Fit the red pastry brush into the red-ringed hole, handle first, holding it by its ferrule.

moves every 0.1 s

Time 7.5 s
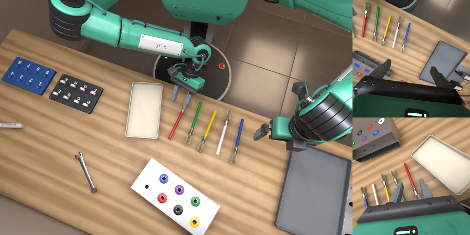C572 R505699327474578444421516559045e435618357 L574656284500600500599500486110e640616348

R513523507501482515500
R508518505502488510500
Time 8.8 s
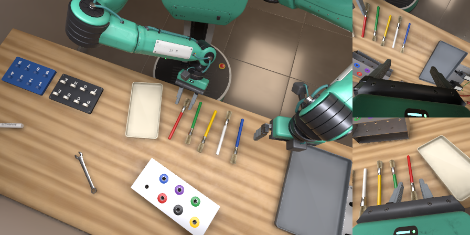C572 R509707329472574439409500542045e445620353 L574655284500600500599500486110e640616348

R499505500
R499512500
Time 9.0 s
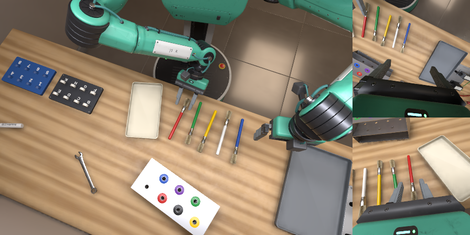C572 R509708329473574439409500541045e445620353 L574655284500600500599500486110e640616348

R499517500
R499519500
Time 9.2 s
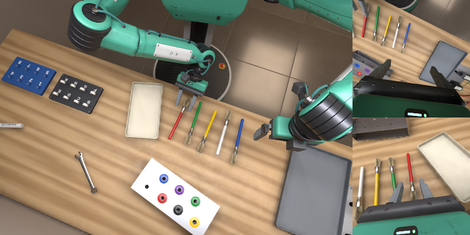C572 R509712328472574439409500541045e446623352 L574655284500600500599500486110e640616348

R499516501
R499512501
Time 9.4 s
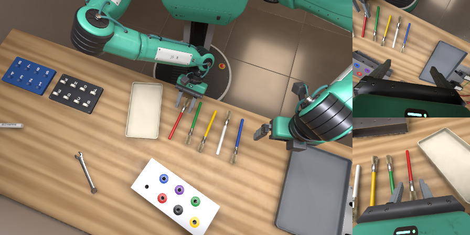C572 R509716328472574439409500541045e446626351 L574656284500600500599500486110e640616348

R499507501
R499504502
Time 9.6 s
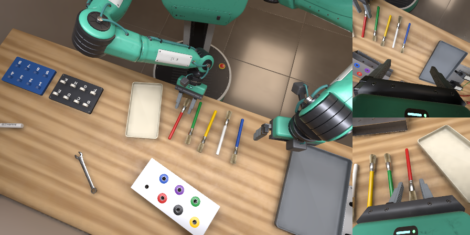C572 R509718328472574439409500541045e447627351 L574655284500600500599500486110e640616348

hold
R500500501
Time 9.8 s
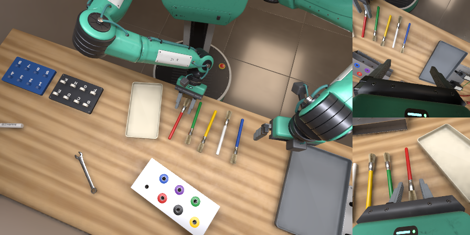C572 R509719328473574439409500541045e447628351 L574655284500600500599500486110e640616348

R500500501500500500460
R499499501500500500460
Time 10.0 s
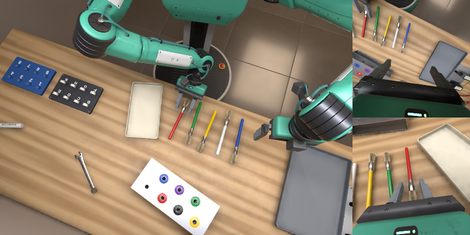C572 R509719328472574439409500541043e447628351 L574655284500600500599500486110e640616348

R499499501500500500460
R499499501500500500479
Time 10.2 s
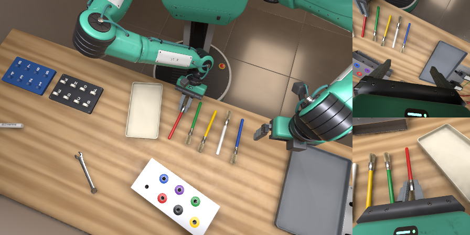C572 R509719328472574439409500541016e447628351 L574655284500600500599500486110e640616348

hold
hold
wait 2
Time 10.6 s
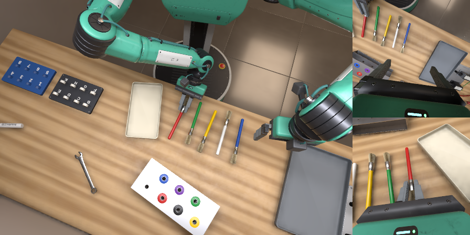C572 R509719328472574439409500541016e447628351 L574655284500600500599500486110e640616348

R499490499
R498480496501501499500
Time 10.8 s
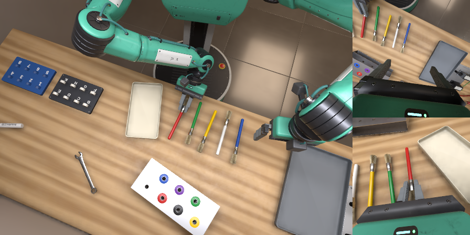C572 R509716328472575439409500541016e447627351 L574656284500600500599500486110e640616348

R497470490504504497500
R495462485508506496500e481479512
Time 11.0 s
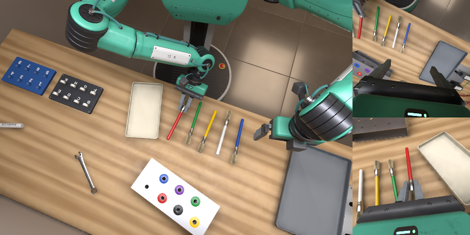C572 R508709325472578444410500544016e443623353 L574655284500600500599500486110e640616348

R494455480513509493500
R494451476516512490500
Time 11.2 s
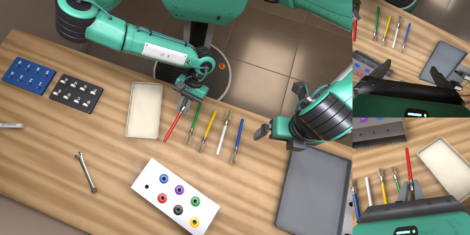C572 R507699320473585455414500551016e438618356 L574655284500600500599500486110e640615348

R492449472518515487500
R492451470518517485500
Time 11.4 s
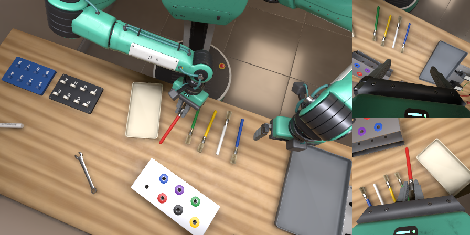C572 R506688313477593470421500561016e433616358 L574655284500600500599500486110e640616348

R491454467516521484500
R490458464515524484500e501504498
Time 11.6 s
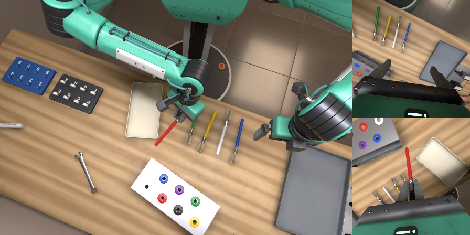C572 R505681308483597482428501570016e431617359 L574655284500600500599500486110e640616348

R490461460514527482500e505506496
R490463457512530479500e508509493
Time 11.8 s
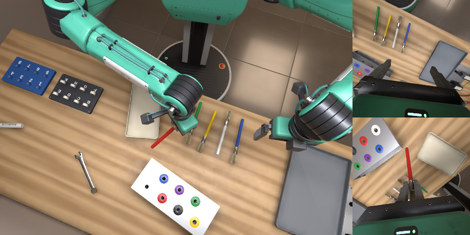C572 R502671297498600498449500586016e432618358 L574656284500600500599500486110e640616348

R489467456509532478500e507514492
R489471455507533476500e507514492
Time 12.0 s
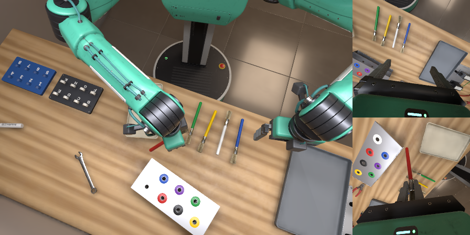C572 R500664287515599504471500596016e433620357 L574656284500600500599500486110e640616348

R489476453504534475500e504516493
R489481452500534476500e500515495
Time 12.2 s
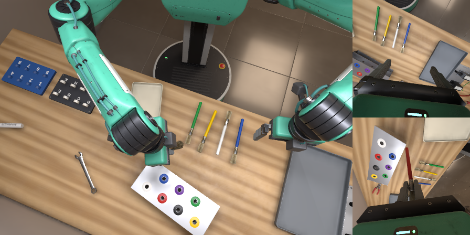C572 R498659276534594501497500600016e434623356 L574655284500600500599500486110e640616348

R489487452497535476500e494516496
R489491451495535477500e490517500
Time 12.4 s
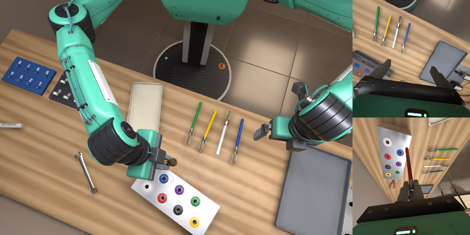C572 R496657265548587489523500597016e433626355 L574655284500600500599500486110e640616348

R490497453493532479500e489518500
R491502458491528483500
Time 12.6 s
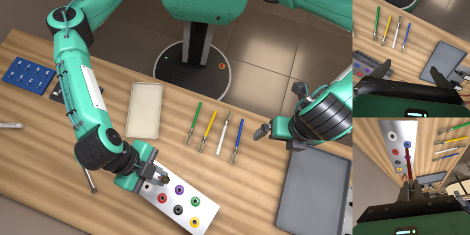C572 R494656255556578473544500590016e430629355 L573655284500600500599500486110e640616348

R493505465492523488500
R494507473493517491500
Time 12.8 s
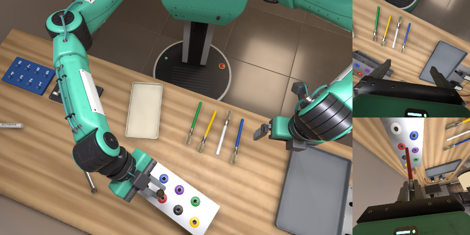C572 R492658248557572460558499582016e428632356 L573655284500600500599500486110e640616348

R497507483495510495500
R499507492497505498500
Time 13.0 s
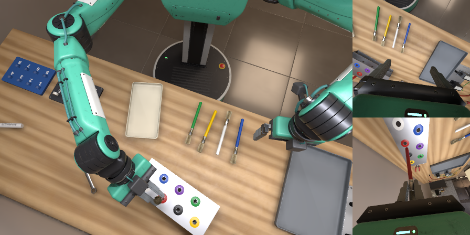C572 R492659244557569455562500578016e427635356 L573655284500600500599500486110e640616348

hold
R500500501
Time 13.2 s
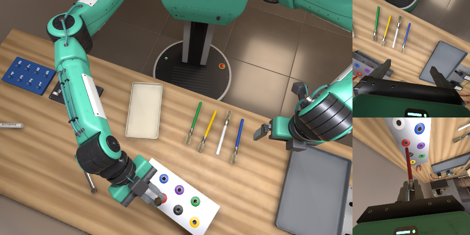C572 R492660244556569454563500577016e427636355 L573655284500600500599500486110e640616348

hold
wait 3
R501499502
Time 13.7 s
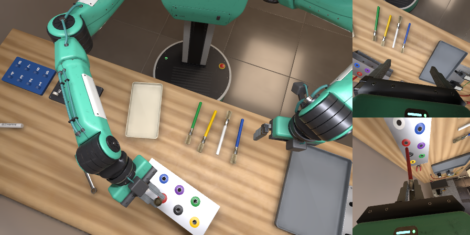C572 R492660244556569454563500577016e427635355 L574655284500600500599500486110e640616348

hold
hold
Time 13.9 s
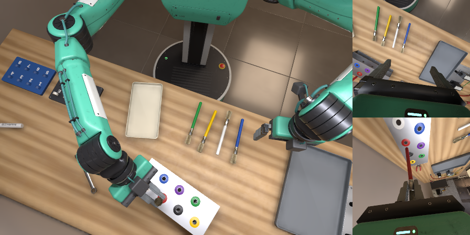C572 R492660244556569454563500577016e427635355 L574655284500600500599500486110e640616348

hold
R499500502
R499501503
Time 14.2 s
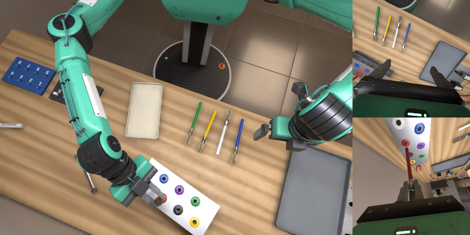C572 R492660244556569454563500578016e427636355 L574655284500600500599500486110e640616348

R498502503
R498503503
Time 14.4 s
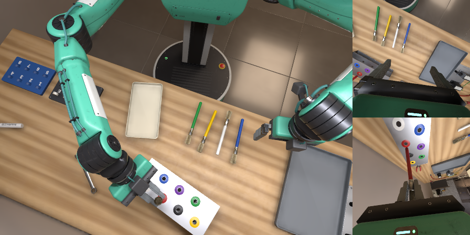C572 R492661244556569454563500577016e426636356 L574655284500600500599500486110e640616348

R499504502
R500504502
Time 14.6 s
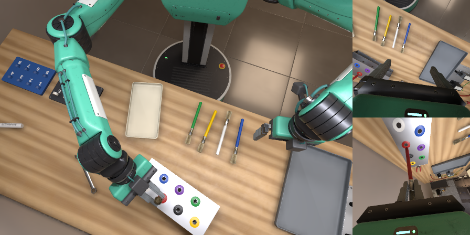C572 R492662244556569454563500577016e426636356 L573655284500600500599500486110e640616348

R500503502
R499503502
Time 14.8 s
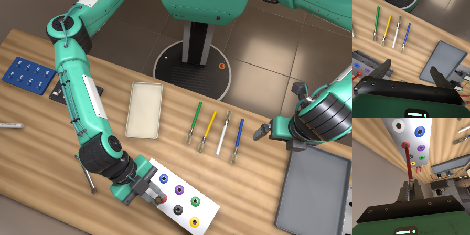C572 R492663244556569454563500577016e426637356 L574655284500600500599500486110e640616348

R499504501501500501500
R499504501
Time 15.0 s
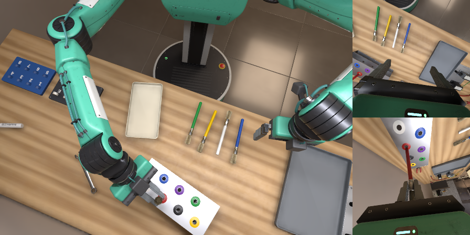C572 R492664244556569454563500578016e426637356 L573655284500600500599500486110e640616348

R500504502500500500500e503502498
R500504502e502501499
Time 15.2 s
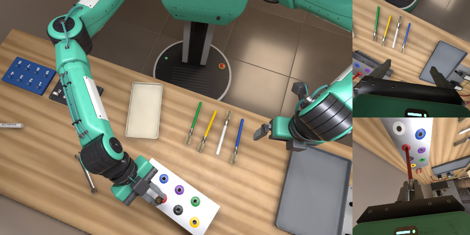C572 R492666244556569454563500577016e426638356 L574655284500600500599500486110e640615348

R499503502
R499504502
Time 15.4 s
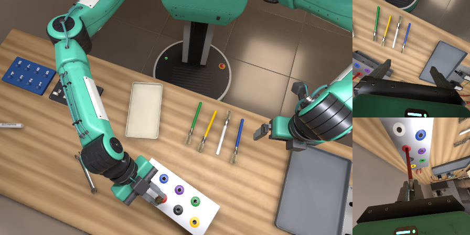C572 R492666244556569454563500578016e426637356 L574655284500600500599500486110e640616348

R500503501
hold
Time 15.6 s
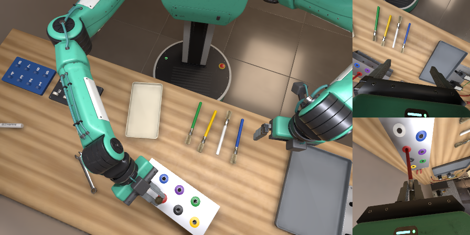C572 R492667244556569454563500578016e425638356 L573655284500600500599500486110e640616348

R500499502
hold
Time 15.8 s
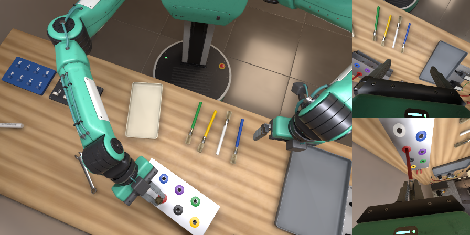C572 R492667244556569454563501577016e426638356 L573655284500600500599500486110e640616348

hold
R499504502
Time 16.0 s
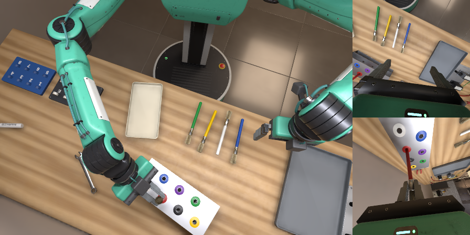C572 R492667244556569454563501577016e425638356 L573655284500600500599500486110e640616348

R499510502
R500516501
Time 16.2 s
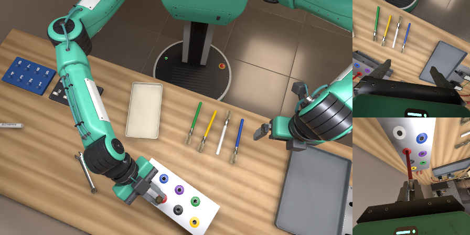C572 R492670244556569454563501577016e425639356 L574655284500600500599500486110e640616348

R500518501
R500520502
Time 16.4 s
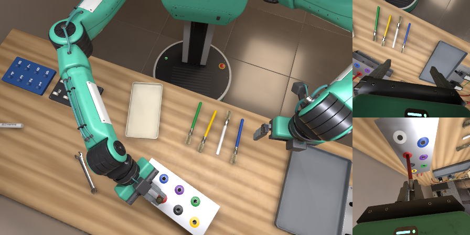C572 R492675244556569454563500577016e425642355 L573655284500600500599500486110e640616348

R500519502500500499500
R500520502
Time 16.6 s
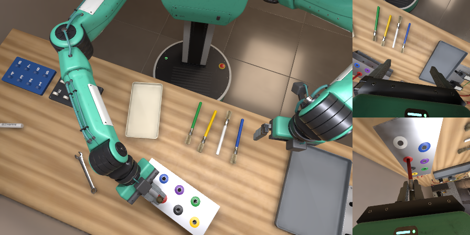C572 R492678244556569454563500577016e424644355 L574655284500600500599500486110e640616348

R500518502e502510499
R500515502e503508498
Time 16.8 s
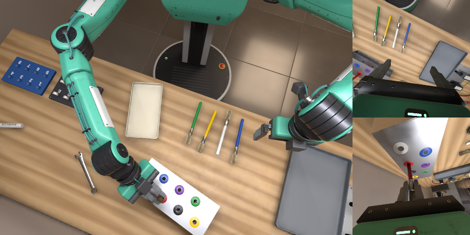C572 R492684244556569454563500577016e424646355 L573655284500600500599500486110e640616348

R500512502e503506499
R500508502e504505498
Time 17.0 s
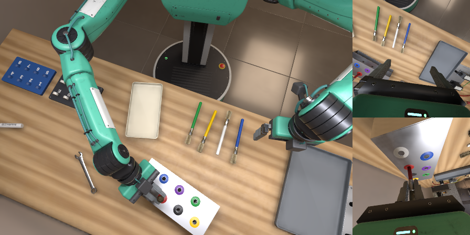C572 R492686244556569454563500577016e424647356 L573656284500600500599500486110e640616348

R500504502e504505498
Re504504498
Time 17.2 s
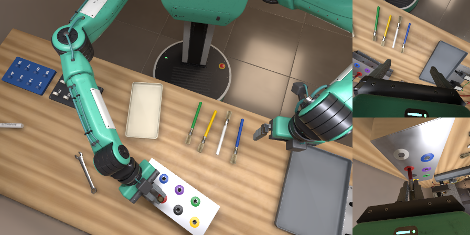C572 R492687244556569454563500577016e424648356 L573656284500600500599500486110e640616348

hold
hold
hold
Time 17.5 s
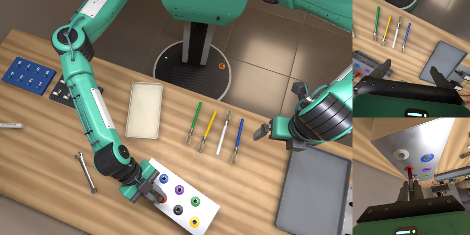C572 R492687244556569454563500577016e424648355 L573655284500600500599500486110e640616348

R500499502500500500527
hold
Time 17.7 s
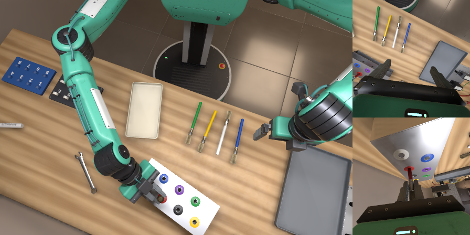C572 R492687244556569454563500577017e424648356 L573655284500600500599500486110e640616348

hold
hold
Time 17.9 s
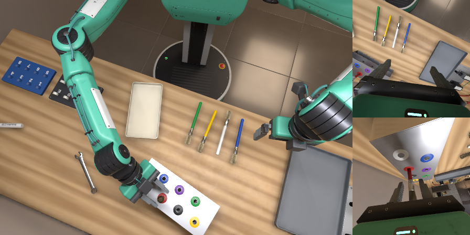C572 R492687244556569454563500577043e424648356 L574655284500600500599500486110e640616348

R498495503
R494488506
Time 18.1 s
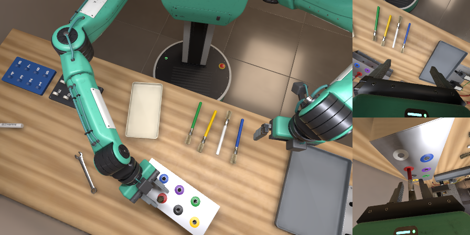C572 R492687245556569454563500577043e423647356 L574656284500600500599500486110e640616348

R488477511
R481465517
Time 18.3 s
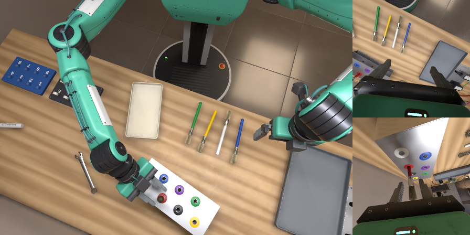C572 R489682246556569454563500577043e420645357 L574656284500600500599500486110e640616348

R477457520
R476455521e480480515
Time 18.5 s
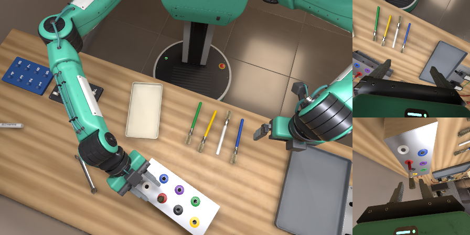C572 R484673250556569454563500577043e415641361 L573655284500600500599500486110e640616348

R480461519e485482512
R485471514e491487508
